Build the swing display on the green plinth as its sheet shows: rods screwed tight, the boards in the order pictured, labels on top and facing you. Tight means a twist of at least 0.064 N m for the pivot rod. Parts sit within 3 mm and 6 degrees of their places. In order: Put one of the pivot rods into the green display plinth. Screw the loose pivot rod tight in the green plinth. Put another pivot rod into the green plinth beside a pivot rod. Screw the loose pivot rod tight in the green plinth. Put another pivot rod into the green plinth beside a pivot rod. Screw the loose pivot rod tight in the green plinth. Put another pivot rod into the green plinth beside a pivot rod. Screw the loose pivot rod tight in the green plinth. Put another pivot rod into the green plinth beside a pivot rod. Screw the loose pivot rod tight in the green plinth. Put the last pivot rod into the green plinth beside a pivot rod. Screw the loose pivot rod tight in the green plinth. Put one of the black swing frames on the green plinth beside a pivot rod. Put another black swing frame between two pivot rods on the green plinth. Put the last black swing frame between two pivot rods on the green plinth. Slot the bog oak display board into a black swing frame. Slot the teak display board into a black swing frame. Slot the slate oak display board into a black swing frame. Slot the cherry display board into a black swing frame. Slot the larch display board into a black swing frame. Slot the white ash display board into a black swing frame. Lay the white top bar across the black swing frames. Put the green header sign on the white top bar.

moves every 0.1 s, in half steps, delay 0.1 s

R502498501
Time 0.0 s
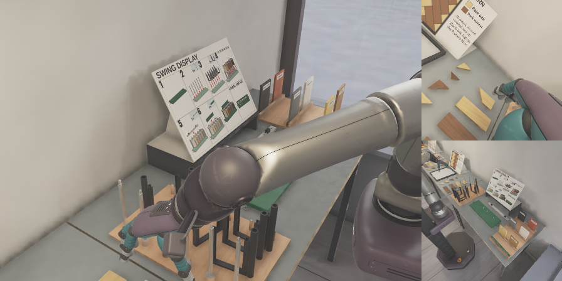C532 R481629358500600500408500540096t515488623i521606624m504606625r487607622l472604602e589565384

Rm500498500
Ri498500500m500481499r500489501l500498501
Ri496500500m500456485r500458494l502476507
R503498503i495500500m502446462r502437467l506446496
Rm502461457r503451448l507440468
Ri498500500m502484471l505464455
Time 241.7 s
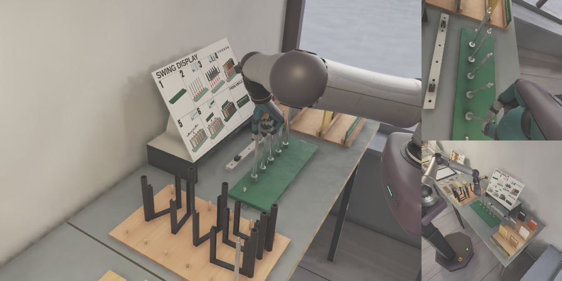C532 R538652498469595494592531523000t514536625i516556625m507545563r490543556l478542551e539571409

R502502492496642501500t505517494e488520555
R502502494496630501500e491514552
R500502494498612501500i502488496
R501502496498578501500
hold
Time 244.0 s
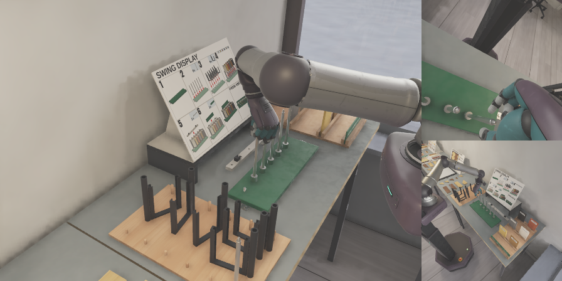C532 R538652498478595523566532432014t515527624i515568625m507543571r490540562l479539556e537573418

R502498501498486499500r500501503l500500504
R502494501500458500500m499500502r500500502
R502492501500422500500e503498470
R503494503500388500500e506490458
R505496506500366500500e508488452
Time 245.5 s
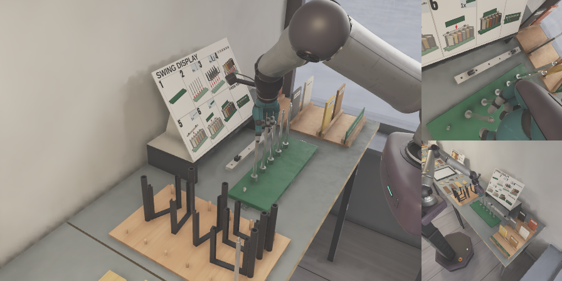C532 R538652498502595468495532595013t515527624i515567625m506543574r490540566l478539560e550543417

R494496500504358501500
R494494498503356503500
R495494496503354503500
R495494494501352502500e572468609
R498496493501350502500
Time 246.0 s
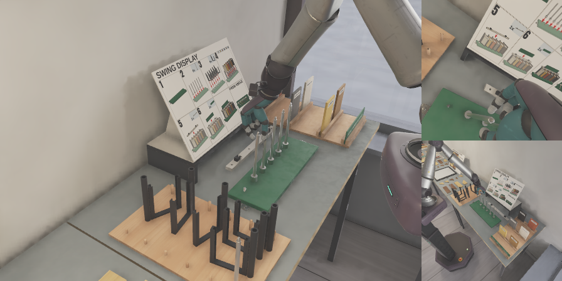C532 R538652498527595485417531546013t515527624i515567625m506543574r490540566l478539560e568526443

R498498493499350502500
R502498492499350502500e521510563
R504498493500350500500
R507500492500350500500
R509500492500350500500i500501500
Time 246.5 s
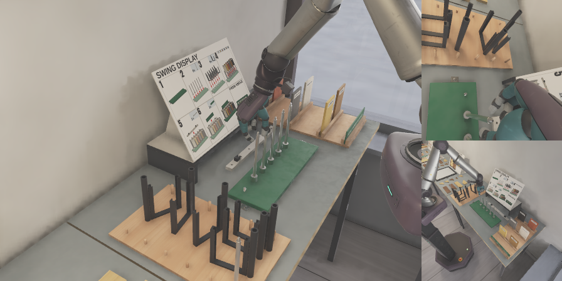C532 R537651498526595517419531450013t515527624i515567625m506543574r490540566l478539560e573528456

R510500495500352500500t500504499i500496499l501500499e494520527
R509498497500358500500t500504500i500496500l501500500e490518518
R509500497500374500500e486516511
R507500498498400499500t500502501i500498501
R505500497498438499500t500502500i500496500
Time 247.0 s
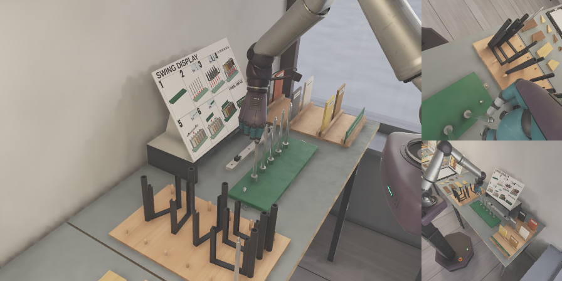C532 R538651498501595531494531405008t515530624i516564625m506543574r490540566l479539560e572530460

R502500499501478498500t500503500i500495500
R500500500501524498500t499504500i500495500
R498498499500564500500i500495500
R498498501500604500500t500504500i500501500
R497498503499628502500t500504500e508488488
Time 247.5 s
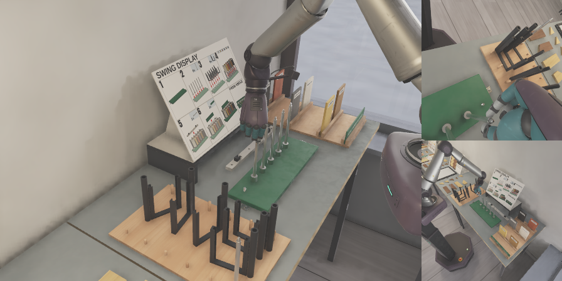C532 R538652497507595530479531407002t514535624i516559626m506543574r490540566l479539560e573530460

R494500505500644500500t501504499i501493498
R494498505499648502500t501508497i502485496m500500497r500500498l500500498
R496498507499648502500t502513495i503481493r500500497
R500498508499648502500t503514495i503483494m500500497r500500497l501500497e494482458
R503498509500648500500t503515495i503485494m500500497r500500497e484486447
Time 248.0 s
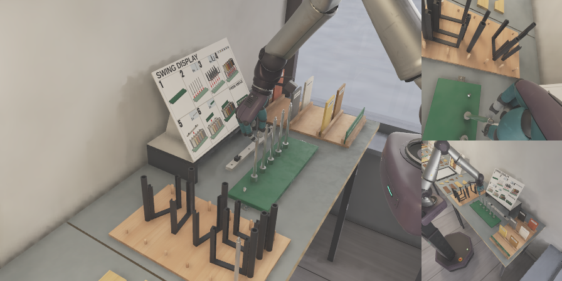C532 R537652498529595510410531470000t514536624i516556625m506543571r490540563l479539557e573527455

R504498507500650500500m500500497r500500497l501500498e474492434
R506498508500650500500m501500497r500500497l500500498
R508498507500648500500
R509500505500646500500m500500497r500501497l500500498e431532388
R510500503501644498500
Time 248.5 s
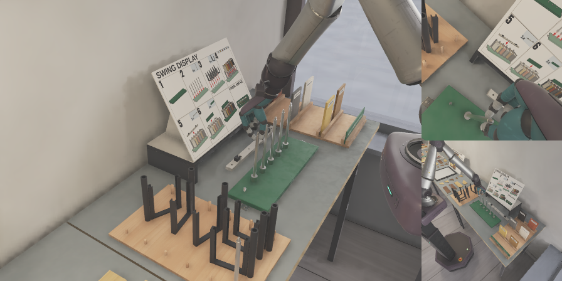C532 R538652498522595478429531563000t514536624i518557626m507544567r490540559l479539554e566527440

R510500501501642498500m500500497r500501498l500501498
R511500499501642498500
R511500499501644498500e414622370
R511500497501646498500t504514495i501485494m500501499r500501499l500501499e424632390
R509500497501648498500e437630417
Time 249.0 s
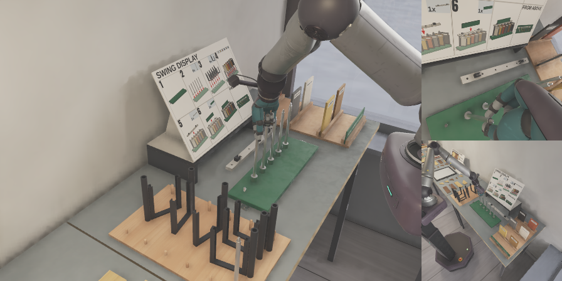C532 R538652498494595469517531594000t515536624i517556625m507544564r490541557l478541552e548547414

R510500495501650498500e452616450
R508500494498650499500m500501499r499501499l500501499e463598478
R506500493498650499500e470580503
R504498493498650499500e476560526
R504498493498650499500e480544538
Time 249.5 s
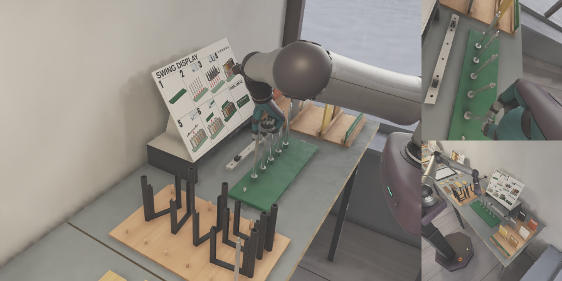C532 R538652498470595490590531532000t515536624i516556625m507545562r490542556l478542551e540566408

R502500492498650499500e484534547
R500500494498648501500e487526550
R499498496498632501500
R499498496498608501500
R501498498499570502500
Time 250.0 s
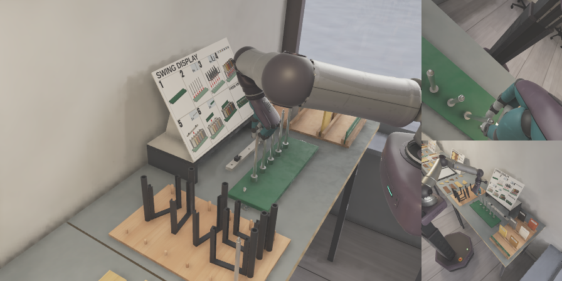C532 R538652497475595519576531443000t515535624i516556625m507545562r490542556l478542551e538572417

hold
hold
hold
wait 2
R502498501500500500500
Rt502508498i501493498
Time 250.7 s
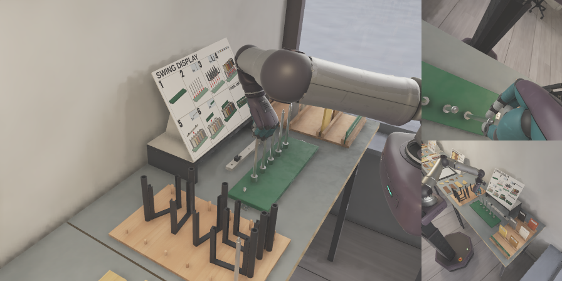C532 R538652497478595522566531432001t515535624i516557626m507545562r490542556l478542551e538571419

Rt501500500i500499500
Rt500498500i500502500
Rt500496500i499504500
Rt500492500i499509500m500500502r500499502l500499501
Ri499509500m500497504r501497503l501497503
Rt501496500i500505500m500500505r500499506l500499504
Rm500499507r500499504l501499503
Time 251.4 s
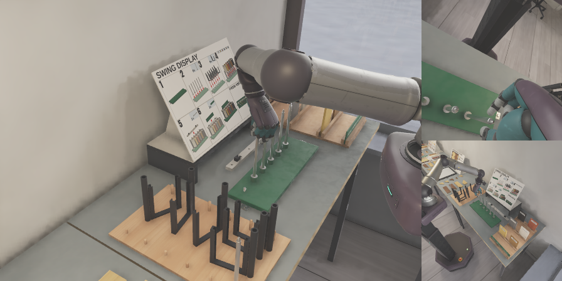C532 R538652497478595522566531432013t514527624i515566626m507544565r490540558l478540553e538571419

Rr500500503l500501504
Rm499501504r500500502l501499504
R504500501500486500500m499500502r500500502l501499504
R503500503500458500500m500500502r500500502e500504487
R505500504500422500500m500500502r500500502
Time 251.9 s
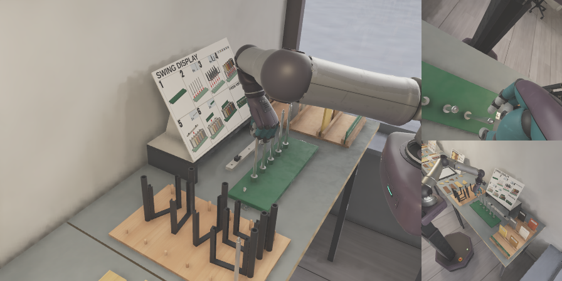C532 R538652497477595522569531434014t515526624i515567626m506544572r490540564l479539559e538571418

R507500506500388500500m500500502r500500502e505494464
R506498508500366500500e507490454
R504498507500356500500
R502498507502352501500
R500498506502352501500e520452466
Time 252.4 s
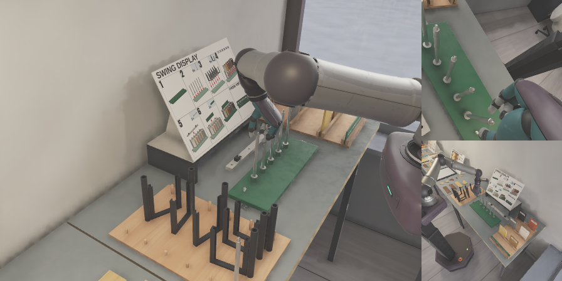C532 R538652498468595498595532506014t515526624i515567626m506543574r490540566l479539560e539568410

R498498508502350499500
R496498507502350499500e528428496
R496498505502350499500e535410521
R496498505502350501500
R495498503502352501500e558380578
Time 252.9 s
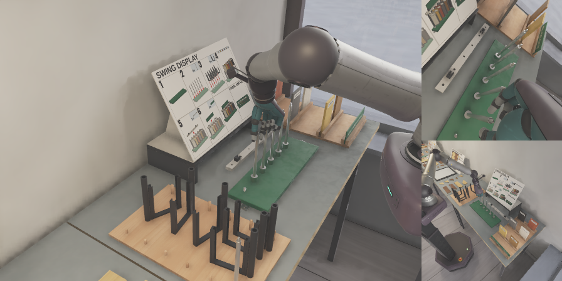C532 R538652498486595471541532585014t515526624i515567626m506543574r490540566l479539560e546552411

R495498503502354501500
R494498500502356501500e581388620
R494496498501358502500
R494496498501358502500e587426628
R495494496503354503500
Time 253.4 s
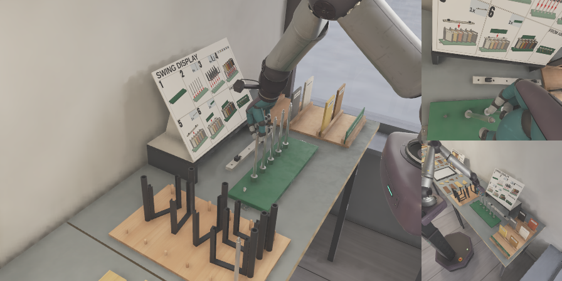C532 R538652498517595473449532580014t515526624i515567626m506543574r490540566l479539560e562530434

R495494494503352503500e565472603
R498496493501350502500
R500496494499350502500
R502498492499350502500e519510562
R504498493499350502500e510516551
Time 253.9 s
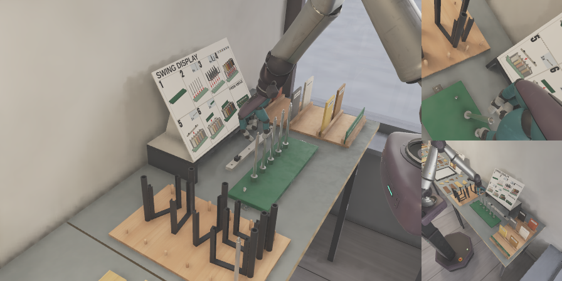C532 R537652498531595502405531496014t515526624i515567626m506543574r490540566l479539560e572527452

R507500492500350500500e501520540
R509500492500350500500t500502500i500497500e498522535
R508500494500352500500t500507498i500493498m500500499r500500499l500500499e494520527
R509500497500358500500t500505500i500494500m500501500r500500501l500501500e490518520
R509500498500376500500i500496500m500500501l500501500e490514512
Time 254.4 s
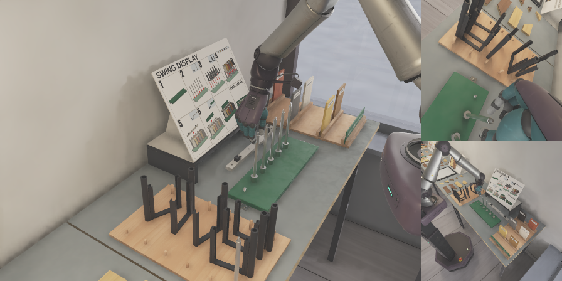C532 R537652498513595528457531415007t515530624i516562625m506544574r490540565l479539559e572530459

R507498498500404500500t499501501i500497501m500500501r500500501l500500501
R505500497499442498500t500503500i501495500l500499500
R502498499501484498500t500505500i500499500
R500500500500528500500t500505500
R499498502500568500500t500504500
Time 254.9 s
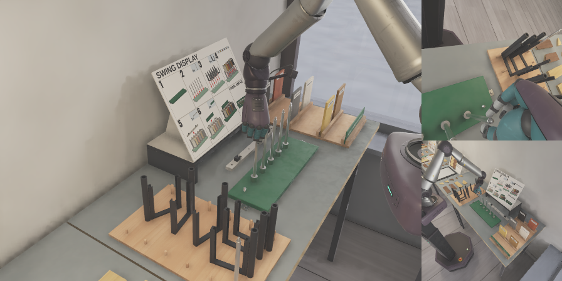C532 R538652497498595531504531405002t515535624i516560626m506544575r490540567l478539560e571531459

R498498501500606500500t500503499i501493498m500500499r500500499
R495498503498630499500t501508497i502486496m500500497r500500497l501501498e504488487
R494500505499644502500t502514494i503482493
R496498507499648502500m500500497r500500497l501501497
R498498508499650502500t503515495i502485494m500500497r500500497e500482465
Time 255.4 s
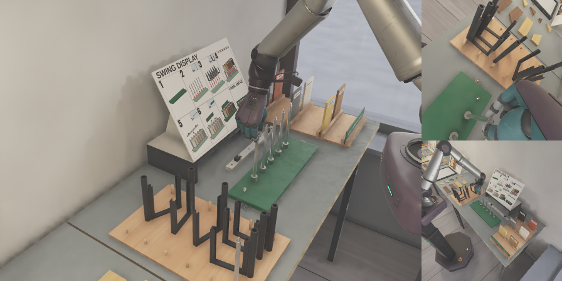C532 R537652497521595523436531430000t514536624i516557625m506544572r490540564l479540558e572529457

R502498509500650500500m500500497r500500497l500500498
R502498509500650500500m500500497r500500497l500500498
R503498509500648500500
R506498508502648501500t504515495m500500497r500501497l500501498e463502420
R508498507502648501500e446516402
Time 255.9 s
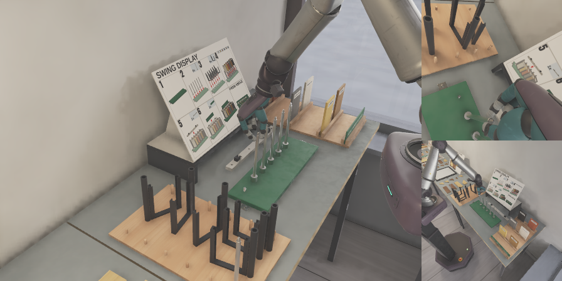C532 R537652498530595492407531521000t514536624i516557625m506544568r490540560l479540554e570526447

R509500505501646498500m500500497r500501498l500501498e428536385
R510500503500644500500e417558373
R510500503501642498500m500500497r500501498l500501498
R510500501501642498500
R511500499501644498500
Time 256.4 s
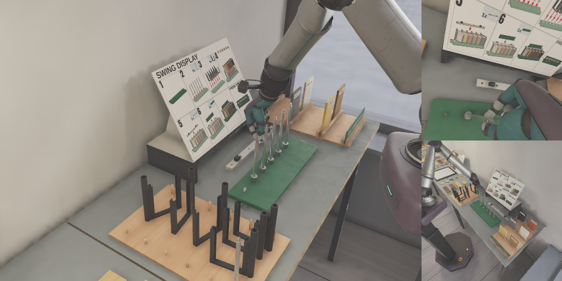C532 R538652498509595470470531590000t515536624i516557625m507544564r490541557l478542551e554538422

R511500497501648498500m500501499r499502499e429630395
R511500497501650498500e442628422
R510500495500650500500e454616453
R508500494498650499500e464598481
R506500493498650499500e471578506
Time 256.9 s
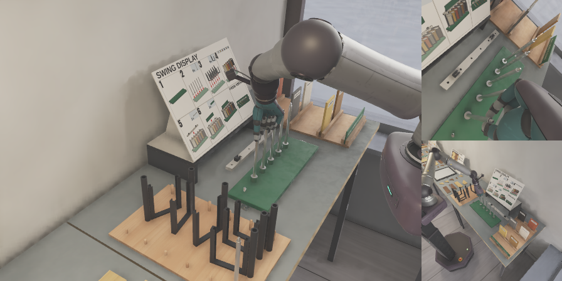C532 R538652498479595477563531571000t515536624i516557625m507545562r490543556l478542551e542562407

R506500493498650499500e476562524
R504498493498650499500e481542542
R502500492498650499500e485530550
R500500494498646501500e488520553
R500500494498630501500
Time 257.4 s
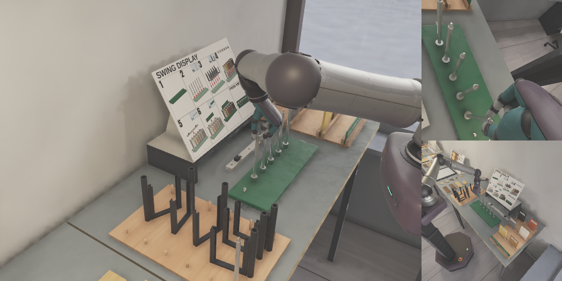C532 R538652498470595507593531480000t515536624i516557625m507545562r490543556l478542551e538571413

R499498496498604501500t504515494i502486495
R501498498498566501500
hold
hold
hold
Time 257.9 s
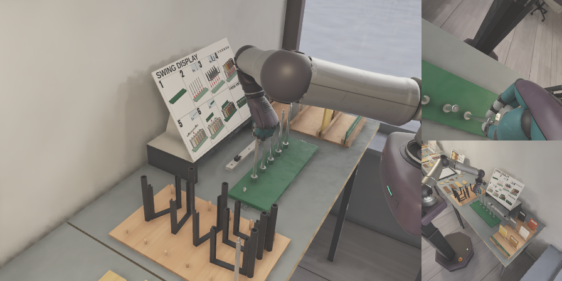C532 R538652497478595522567531432000t515536624i516556625m507545562r490543556l478542551e538571419

hold
R502498501502500501500
Rt504515495i502487495
Rt502507498i501494498
Rt500499500i500501500
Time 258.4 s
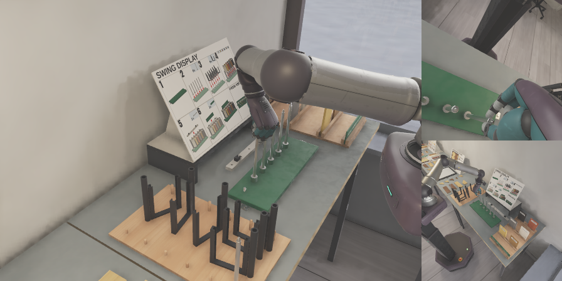C532 R538652497478595522566531432001t515535624i516557625m507545562r490543556l478542551e538571419

Rt500498500i500502500
Rt500496500i499504500
Rt500492500i499508500m500499503r500498502l500499502
Rt500494500i499508500m500499504r500499504l500499503
Ri500505500m500499508r500498507l501498506
Rt501499500m500500505l500499504
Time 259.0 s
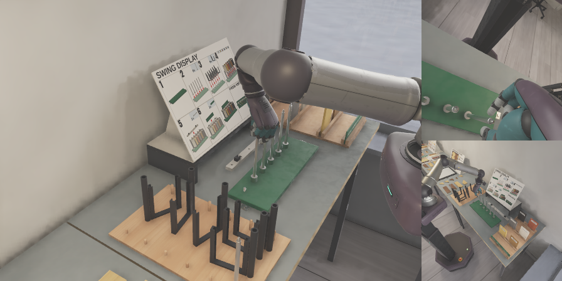C532 R538652497478595523566532432013t514527624i515566625m507544566r490542559l478541553e538571419

R504500501500482500500m500500504r500500504l500500503e499506496
R505500504500454500500r500500502l500500502
R505500504500418500500m499500502r500500502e502500471
R507500506500386500500m499500502
R505500506500364500500m500500502r500500502l501500501e508488452
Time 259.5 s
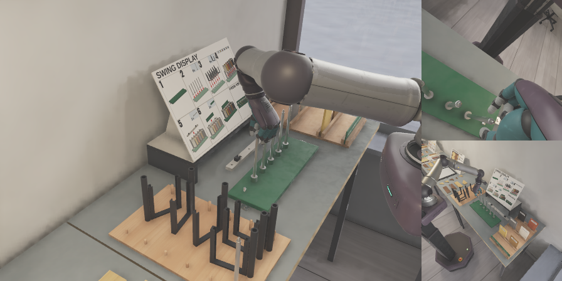C532 R538652498472595515583532453014t515527624i515567625m506544572r490541565l478540558e538571415

R502498507500352500500m500500502
R502498509502348499500m500500502l501499501e516470455
R500498508502348499500e519456466
R500498508502348499500e523442480
R496498505502348501500e529422500
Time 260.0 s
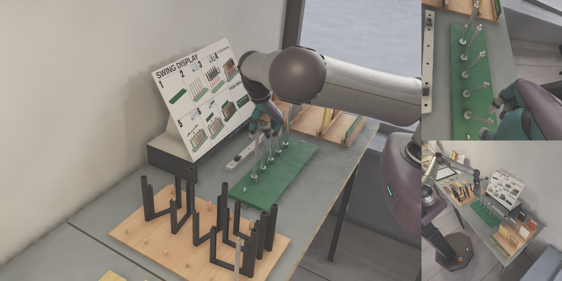C532 R538652498473595484582532547013t515527624i515567625m506544574r490541566l479539560e541563407

R496498505502350501500
R496498505502352501500
R495498503502356501500
R495498503502360501500e570382602
R494498500504360501500
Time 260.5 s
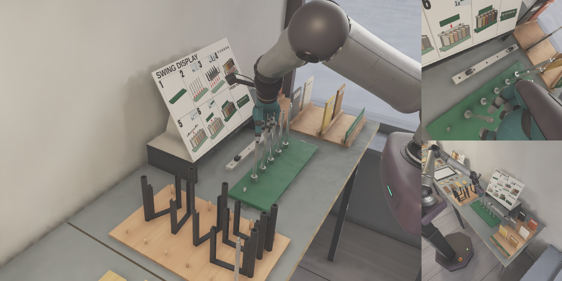C532 R538652498500595468500532595013t515527624i515567625m506544574r490541566l479539560e551541419

R494496498504358501500e586410626
R495496496501356502500
R497494497501354502500e576452617
R495494494501352502500
R497496495501348502500
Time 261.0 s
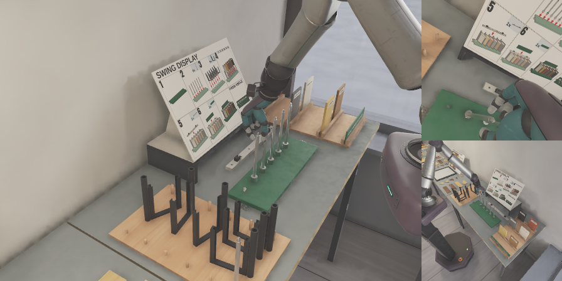C532 R538652498527595483420532551013t515527624i515567625m506544574r490541566l479539560e567527443

R498498491501348502500e531502572
R502498492499348502500e517512561
R505500491500348500500e507516548
R507500492500348500500t500505499i500495499m500500499r500500499l500500499e502520542
R508500494500354500500t500504500i500495500m500500501r500499500l500500501e497520532
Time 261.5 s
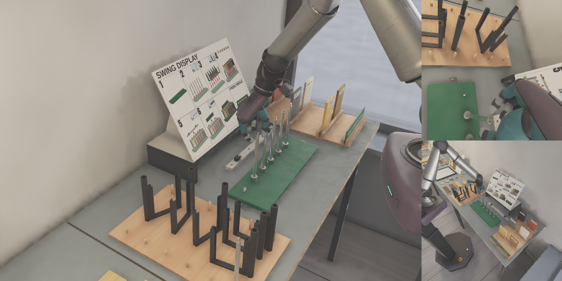C532 R537652498527595516417531454013t515527624i515567625m506544574r490541566l479539560e572528455

R507498496498372499500m500500501l500500501
R507498498498398499500t500502501i500497501
R505498497500438500500t500503500i500495500
R504500499500478500500t500504500i501494500m500500499l500500499
R502500501500524500500t500504500i501493500
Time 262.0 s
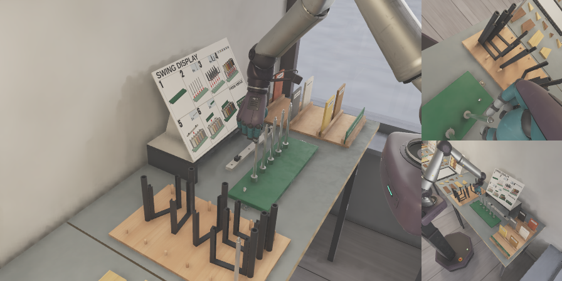C532 R537652498508595530472531409004t515532624i516560626m506543575r490540566l479539560e571531458

R499500502500566500500t500504500i500499499
R499500504500604500500t499500500i500498499e501490484
R498500506500630500500t500505498i501490497m500500499r500501499
R498498506500644500500t502511496i503484495m500500497r500500497l501500497
R500498508499650502500t502515495i503481493m500500497
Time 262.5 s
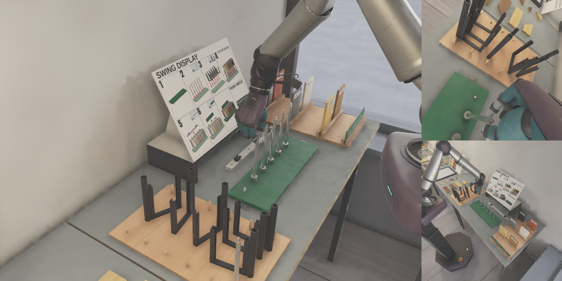C532 R537652497524595520428531439000t514535624i516557626m506544573r490540566l478539559e572529455

R501498511499652502500t503515495m500500497r500500497e490486451
R503498509500652500500m500500497r500500497l501501497e478492439
R505498510500652500500m500500497r500500497e464500425
R508500509500652500500m500500497r500500497l500501498e452512410
R510500507502650501500m500500497r500501497l500500498e436528393
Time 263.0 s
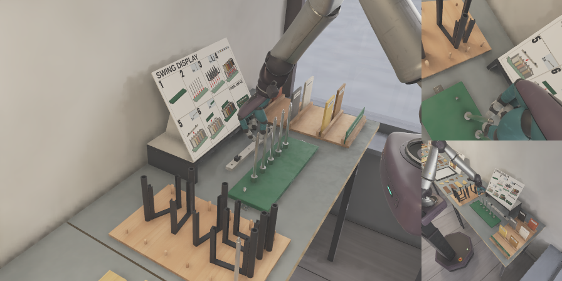C532 R537652498529595488411531534000t514535624i516556626m506544568r490540561l479540554e567527443

R511500505501648498500e422552377
R511500503501644498500m500500497r500501498l500501498e413576365
R512500502501642498500e411600363
R513500500501640498500e417616371
R511500497501642498500t503515495i503484494m500501498r500501499l500501499e428626391
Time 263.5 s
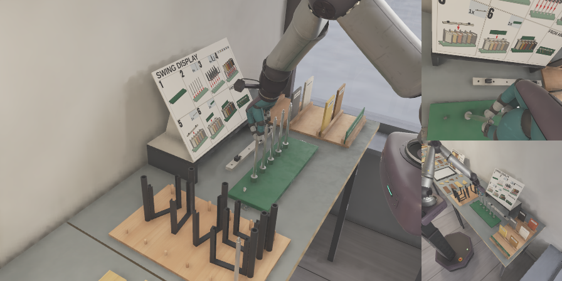C532 R538652499504595469483531593000t515535624i516556626m506544564r490541557l478541552e551541419

R512500495501644498500e440628413
R510500495501648498500e452618444
R509500492499650498500r499501499e461604470
R509500492498652499500e469584499
R507500492498652499500e474570517
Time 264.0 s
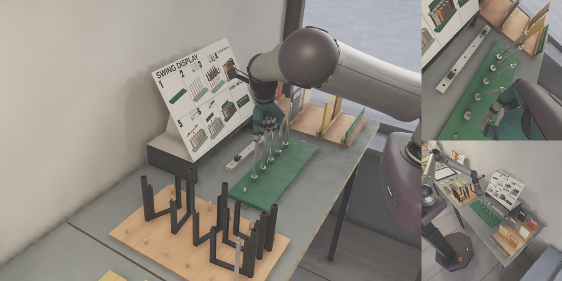C532 R538652498476595480571531563000t515535624i517556626m506545563r490542556l478542551e541564407

R504500493498652499500e479550535
R502500492498652499500e484534547
R500500494498652499500e487522557
R498500493498636501500
R499500496498616501500e494510542
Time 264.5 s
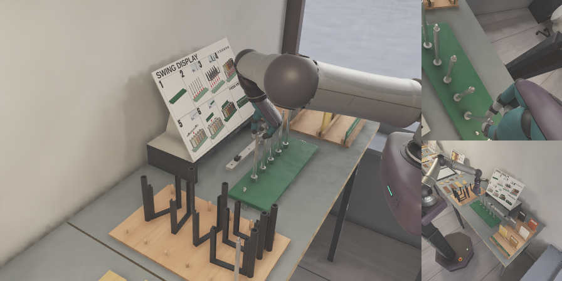C532 R538652498471595511589531467000t514535624i517556626m506545563r490542556l478542551e538572415

R499500498499578502500t505515495r500501500
Rt505514495i501486495
R500498500499516502500t506509497i501491497
Rt506508498i501493498
Rt506510497i501491497
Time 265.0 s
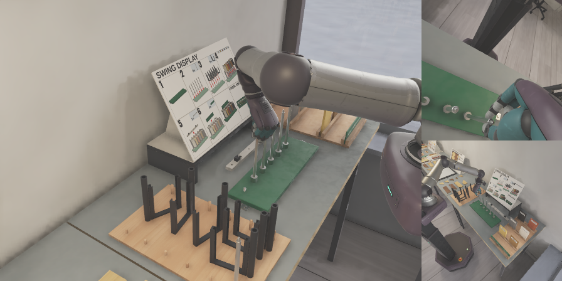C532 R538652497478595522567531432001t514535624i516556626m506545563r490543556l478542551e537572418

Rt506512496i501489496
R502500501500500500500t503507498i501493498
Rt501501500i501499500
Rt500498500i500502500
Rt500496500i500504500
Rt500492500i499510499m500500502r500499501l500499501
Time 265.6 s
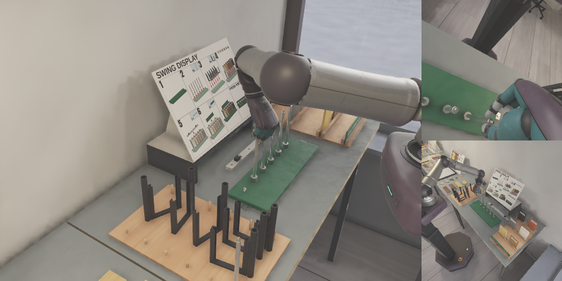C532 R538652497478595522566531432003t514533624i516558626m506545563r490543556l478542551e537572419

Rt501487500i499517499r500500503
Rt501492500i499512499m500499507r500498506l501498505
Ri499505500m500500506r500499503l501499503
Rm500500506r500497504l501499505
Rm500499505r500498503l500499504
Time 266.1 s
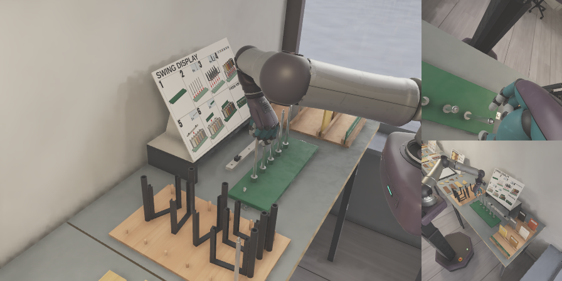C532 R538652497478595522566531432022t515522624i515573625m506544570r490541561l479540555e537572418

R502498501500496500500i500499500r500499503l500499504
R502500501501488496500m500500502r500500502
R502500501502474492500
R502500501505454485500r500501501
R502502501509436478500r500501501
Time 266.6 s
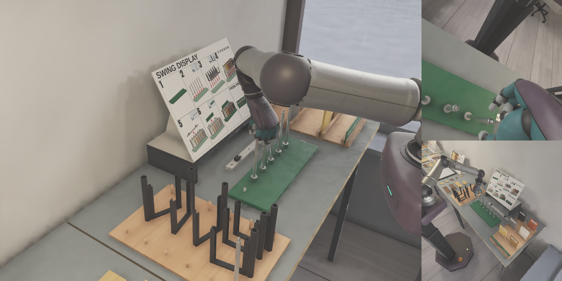C532 R538652497479595521573530438021t515522624i515572625m507544574r490539565l478539559e537573417

R500502500512420472500e500540435
R500504500519412472500
R501504498523408473500
R502506499526406474500
R505506497530406478500e530542384
